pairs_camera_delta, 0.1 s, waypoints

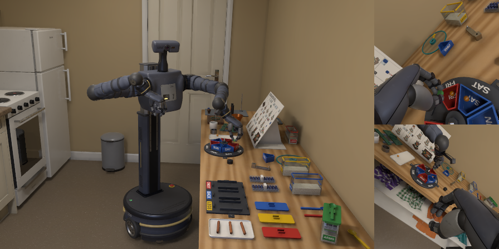R -157 -59 1913, 3 95 31, 100 -3 1, 15, tips 15 32 124, 23 62 126, 7 62 125, -10 40 66, -22 39 59. L 274 81 2024, 0 96 29, -95 -9 28, 6, tips 15 -37 125, 24 -58 126, 7 -57 125, -10 -42 57, -22 -41 52. Base. Camera 744, 3 -96 -29

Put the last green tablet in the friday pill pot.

R: position x=+1 y=+0 z=+0 rotation rx=-0.2 ry=-0.2 rz=+0.6 grip=+1 index index_x=+0 index_y=+0 index_z=+0 middle middle_x=+0 middle_y=+0 middle_z=+0 ring ring_x=+0 ring_y=+0 ring_z=-1 little little_x=+0 little_y=+0 little_z=+0 | L: position x=+3 y=+18 z=+2 rotation rx=-0.2 ry=+0.6 rz=-0.3 grip=-6 thumb thumb_x=+1 thumb_y=-7 thumb_z=-2 index index_x=-1 index_y=+5 index_z=-1 middle middle_x=-1 middle_y=+3 middle_z=-2 ring ring_x=+0 ring_y=+1 ring_z=+1 little little_x=+1 little_y=+1 little_z=+1 | base forward=+0 left=+0 turn_left=+0.0
